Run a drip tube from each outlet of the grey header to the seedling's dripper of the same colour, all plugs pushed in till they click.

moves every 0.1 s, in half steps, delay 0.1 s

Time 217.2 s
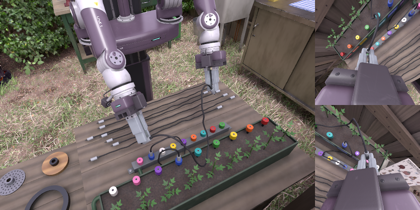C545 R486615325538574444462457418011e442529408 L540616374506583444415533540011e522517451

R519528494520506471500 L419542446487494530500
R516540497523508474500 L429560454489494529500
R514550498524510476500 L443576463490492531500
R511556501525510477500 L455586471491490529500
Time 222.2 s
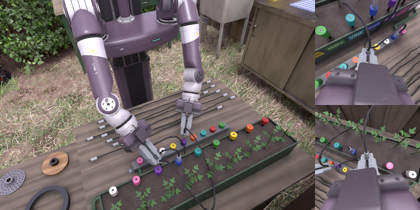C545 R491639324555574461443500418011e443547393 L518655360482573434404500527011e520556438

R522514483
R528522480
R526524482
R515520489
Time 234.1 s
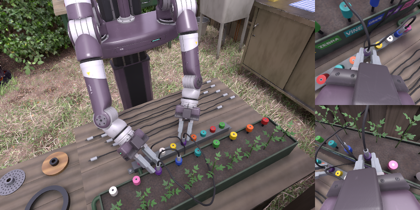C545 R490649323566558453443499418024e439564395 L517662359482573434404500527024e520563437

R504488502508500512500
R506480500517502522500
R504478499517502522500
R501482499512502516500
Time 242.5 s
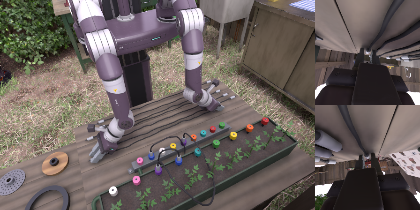C545 R422676349433568470541500409022e452570386 L568675414567568531458500591022e524570419

hold
R501500501500500500478 L499502501499500501478
hold
hold
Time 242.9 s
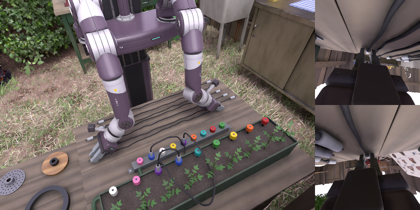C545 R422676349433568470541500409011e453570386 L568675414567568530458501591011e524570419

hold
hold
hold
R500486506499500499500 L495486507
R499470511496500496500 L489470512497498503500
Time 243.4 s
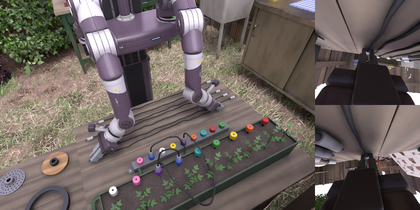C545 R422675350433568470541500409011e453569386 L568674414567568530458501591011e524569419

R497450530492502488500 L479450524490494504500
R493438549490504482500 L467440544483492505500
R490436563486506478500 L456438559477490507500
R488438570484508474500 L450438564474490510500
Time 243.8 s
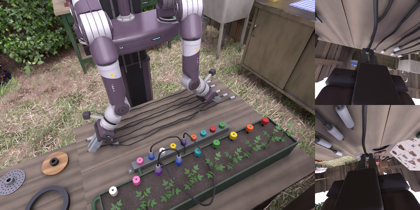C545 R421663358442573465539487409011e450553392 L561662422563574524454510588011e522552423

R492430560485508471500 L456430553474488510500
R500416548485508471500 L463420536474488510500
R510406532483506472500 L469410517474490510500
R516400518483504472500 L476402503472490511500
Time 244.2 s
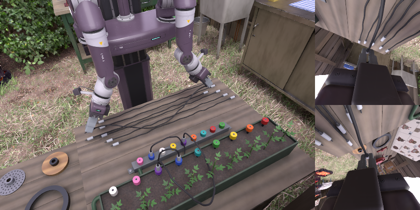C545 R421646369457580457530468410011e442531406 L553645430556582511447525581011e518530436

R525398504485504471500 L481402490472490511500
R534400493486504470500 L485406481472490511500
R548408476486502470500 L489414467472490511500
R561420464488502468500 L494426454474490513500
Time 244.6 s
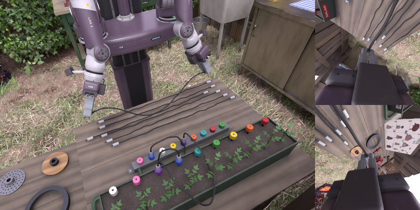C545 R429625367474582449519453414011e435513421 L549625426548588497439536571011e516510452

R575436449488500468500 L497442443472492514500
R583452439488500468500e497490511 L502456436472494514500e509468516
R587466432489500467500 L505470434472492514500
R589476431491498466500 L505482434474492516500
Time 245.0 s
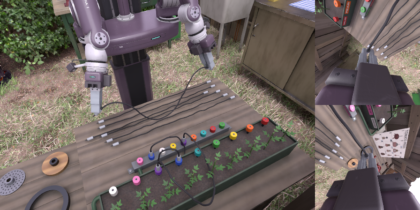C545 R446615355493582443505443418011e435510424 L549615413539590481431542559011e518503456

R592484431492496464500 L504488432474494518500
R591488434494496463500e516526470 L503492435474494518500
R595492439496496463500e521524460 L502496436474492518500
R598496444500498465500 L499498436476492519500
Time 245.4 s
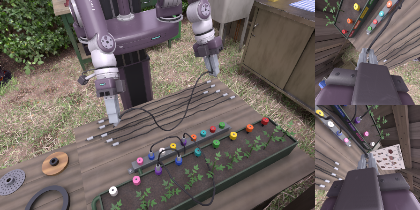C545 R466613341515578440491440420011e439515417 L550614398528590466422542547011e521505455

R602496452505498466500 L496498436478492520500
R607494460507496466500 L493500439476492521500
R609498475510498467500 L487502444478492523500
R610502490513498467500 L483504451480492523500
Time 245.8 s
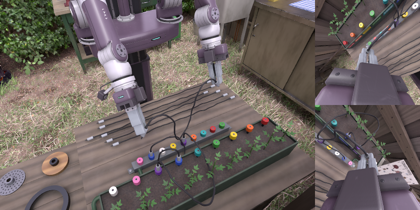C545 R488614332533576445479449417011e444524411 L549614384517587453414536535011e524509451

R612506505517500468500 L477510456482490525500
R610514517520500471500 L472522460482490525500
R599528524523502474500 L473544467483488526500
R588542526525504474500 L474564475483488526500
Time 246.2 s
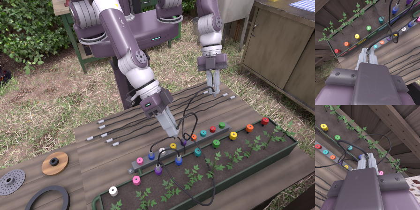C545 R511618335548575455469467411011e453531406 L544620375505582443406523524011e526517447

R571554522527506476500 L477582480485488525500
R556560517525506477500 L481596485487488525500
R539560513522508480500 L485598489489488523500
R526558511521508484500 L489594494489488521500
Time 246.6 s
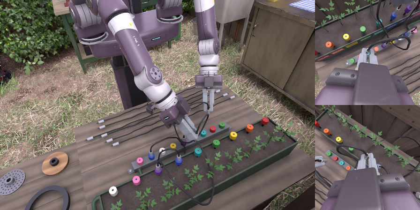C545 R524631338558575467460490409011e458544402 L540640370496576435401507514011e529536440

R515550508515506489500 L492582500491490514500
R508538506507502493500 L494566505495494507500
R503524506 L497542505
R500514503501500499500 L496522504
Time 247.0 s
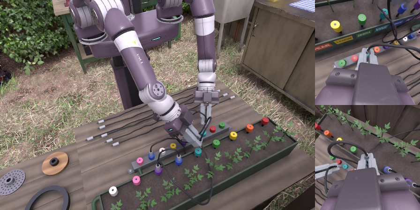C545 R526640339561574471458499409011e460552399 L539654370494573432400500509011e531549437

L497510503
hold
hold
L498498504
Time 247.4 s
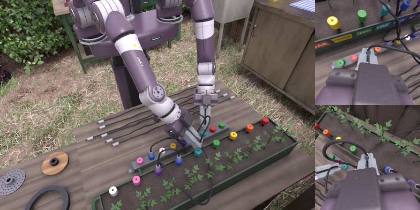C545 R526640339561574471458500409011e460553399 L539655370494573432400500509011e531551437

hold
hold
hold
hold
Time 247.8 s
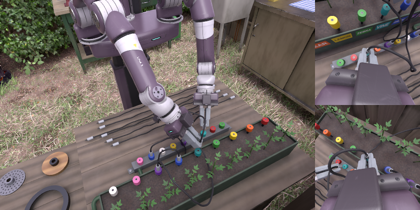C545 R526640339561574471458500409011e460553399 L539655370494573432400500509011e531550437

hold
R497498503
L499498501
hold
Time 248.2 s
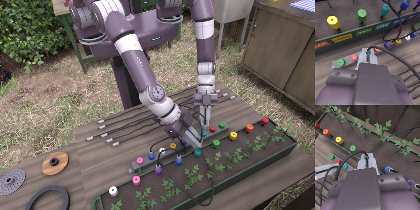C545 R526640339561574471458500409011e460553399 L539655370494573432400500509011e531551437

hold
hold
hold
hold
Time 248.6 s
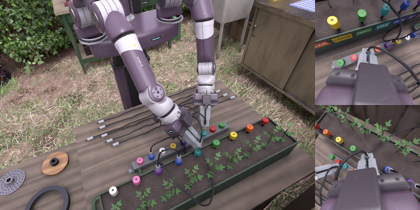C545 R526641339561574471458500409011e460553399 L539655370494573432400500509011e531551437

hold
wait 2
R497506500 L499504501
R496512498 L499512501
R496510498 L499512499
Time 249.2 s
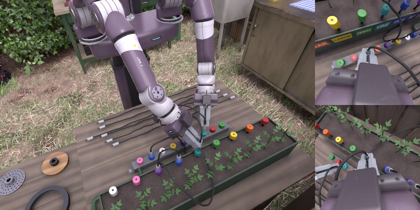C545 R526642339561574471458500409011e460554399 L539656370494573432400500509011e532552436

R497508500 L499508499
L499504501
hold
hold
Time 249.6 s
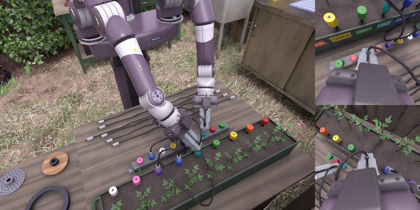C545 R526643339561574471458500409011e460555398 L539658369494573432400500509011e532553436

hold
hold
hold
R498500504 L500500503
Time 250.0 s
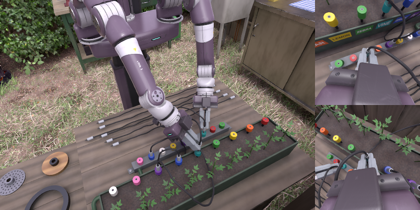C545 R526643339561574471458500409011e460555398 L539658369494573432400500509011e532553436

R498502504 L498502504
R500506503 L498506504
R499508501 L499508501
R499512501 L500510500
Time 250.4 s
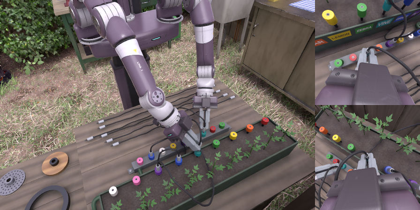C545 R526645339561574471458500409011e460556398 L539660370494573432400500509011e532554436

R499516501 L500514500
R499522501 L500520500
R500528503 L500526500503500500500
R500532503 L499530499
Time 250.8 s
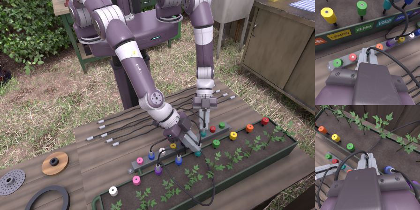C545 R526646339562572470458499409011e460559398 L539661370494572431400501509011e532557436

R500538503504500504500 L499534499
R499540501507500507500 L499536499508500500500
R501542501 L499536499510500502500
hold
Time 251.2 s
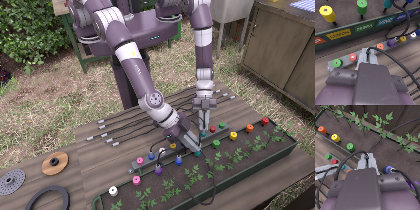C545 R526646339563572470458499409011e460560398 L539662370494571430400501509011e532559435

L499530501
hold
R500538503 L499528501
R500530503504500507500 L499522501e494510511
R500522503 L499514501e491506514
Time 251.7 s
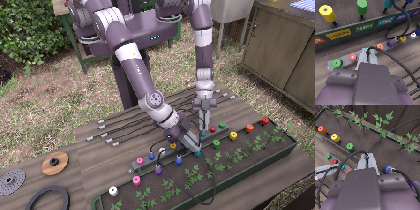C545 R526646339563572470457499410011e460560398 L539662370494571430400501509011e532559436

R500514503504500504500 L499506501506500500500
R500508503503500503500 L499500501
R500506503
L499498501
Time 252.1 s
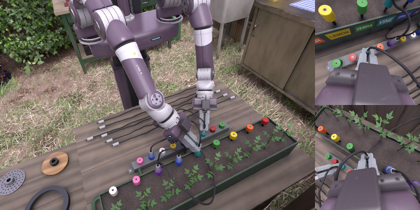C545 R526646339562573471458500409011e460558398 L539662370494573432400500509011e531558437

hold
hold
R499514501497500497500 L499500501
R497522503496500493500
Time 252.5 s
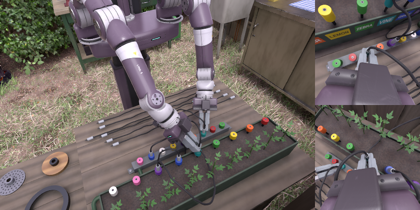C545 R526646339562573471458500409011e459559399 L539662370494573432400500509011e531558437

R497530503496500493500 L499502501
R497538503499500496500 L499504501
R499542501503500506500
R500544503506502513500
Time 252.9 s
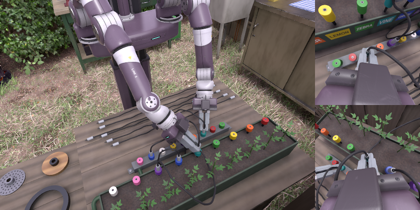C545 R526646339568566468458500409011e457564400 L539662370495573432400501509011e531559437

R500544503509502519500
R500544503509502519500
R499544501507500510500
R497540503501500501500
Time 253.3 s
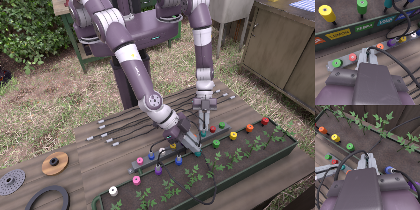C545 R526647339563571470458500409011e459561398 L539662370495573432400501509011e531559437

R497532503
R498520504 L499502501
R498512504 L499500501
R498504504 L499498501
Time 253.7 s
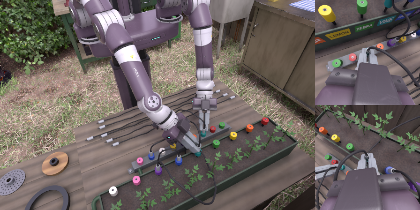C545 R526647339564570470458500409011e459560399 L539662370494573432400500509011e531558437

R498502504 L499498501500500500500
R498502504501500504500
hold
hold
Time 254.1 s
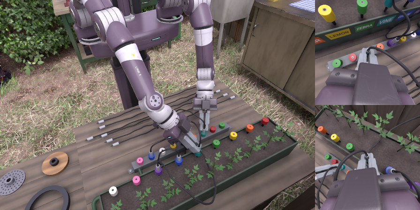C545 R526647339563572470458500409011e459559398 L539662370494573432400500509011e531558437

hold
hold
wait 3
R497502505500500500513 L497498500500500500513
hold
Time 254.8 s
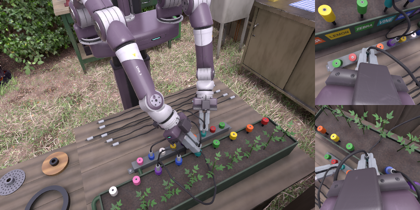C545 R526647339563572470458499409011e459559399 L539662370494573432400500509024e531557437

L497500503
hold
hold
hold
hold
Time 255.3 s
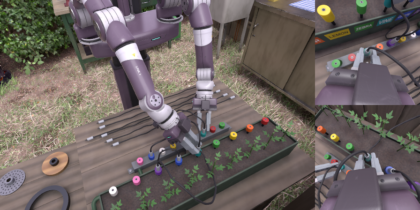C545 R526647339563572470457499410024e459559399 L539662370494573432400500509024e531558437

R500496506501500501500
R500492506503500503500
hold
hold
hold
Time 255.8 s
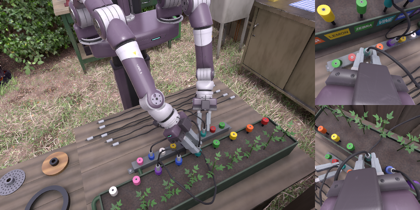C545 R526646339562573471457500410024e460557398 L539662370494573432400500509024e531558437

hold
R499498501500500500476
hold
hold
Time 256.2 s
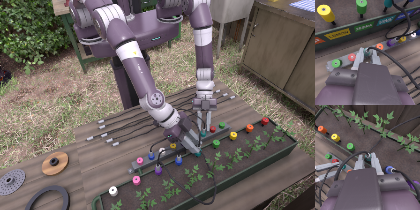C545 R526646339562573471457500410012e460557398 L539662370494573432400500509024e531558437

hold
hold
hold
R498510504499500496500
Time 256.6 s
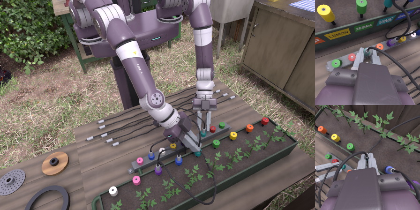C545 R526646339562573471457500410011e460557398 L539662370494573432400500509024e531558437

R498520504496500493500
R498528504496500493500
R497534505499500496500
R498536504503500503500e501526499
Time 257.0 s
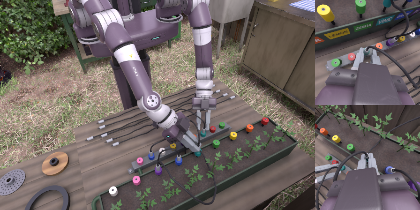C545 R526646339567567468457499410011e457564401 L538662370494573432400500509024e531558437

R498538504508500512500e512508489
R500538503510500518500e522496483
R500538503509500519500
R498538504507500510500
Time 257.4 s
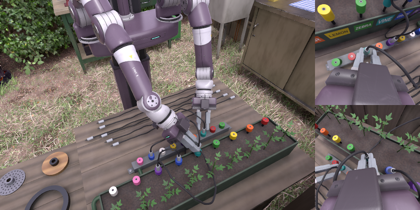C545 R526646339564570470458499409011e459561399 L538662370494573432400500509024e531558437

R498536504501500501500
R497530505
R498520504
R498512504
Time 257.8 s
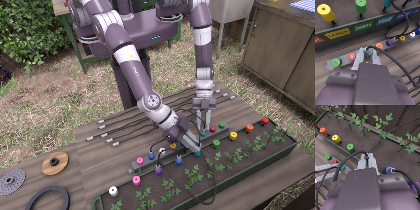C545 R526646339565569469458499409011e458561400 L539662370494573432400500509024e531558437

R498506504
R498504504
R498504504503500503500
hold
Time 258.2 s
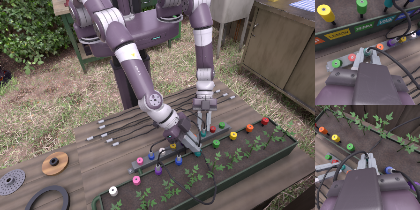C545 R526646339564571470458500409011e459560399 L539662370494573432400500509024e531558437

hold
hold
R497504505500500500513
hold
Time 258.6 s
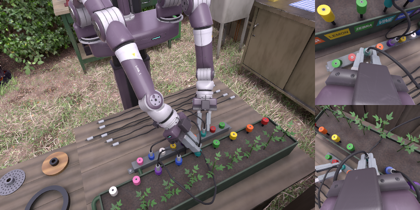C545 R526646339563571470458500409011e459560399 L539662370494573432400500509024e531558437

R498504504501500501500
hold
hold
R498500504
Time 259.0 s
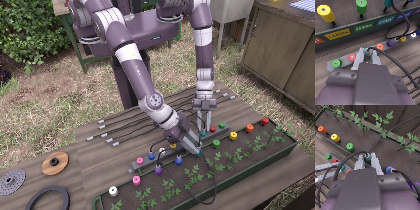C545 R526647339563572470458500409023e459560399 L539662370494573432400500509024e531558437

hold
hold
hold
hold
R498496504501500501500
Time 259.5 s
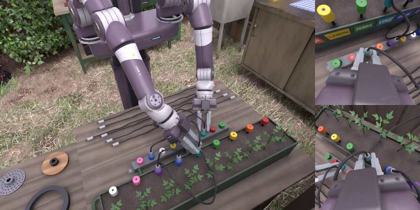C545 R526647339563572470458500409023e459559399 L539662370494573432400500509024e531558437

R498494504501500504500
hold
R500496503
hold
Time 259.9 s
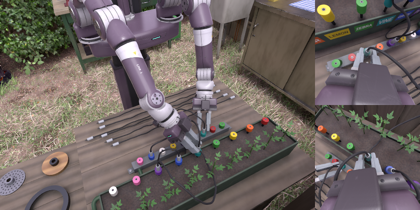C545 R526646339562573471458500409024e460558399 L539662370494573432400500509024e531558437

hold
R499498501500500500476
hold
hold
hold
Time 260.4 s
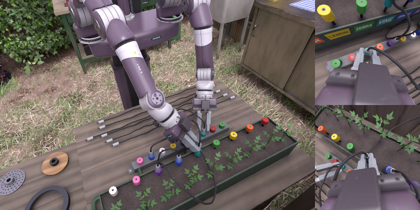C545 R526646339562573471458500409011e460558399 L539662370494573432400500509024e531558437

hold
hold
R499510501499500496500
R497520503496500493500
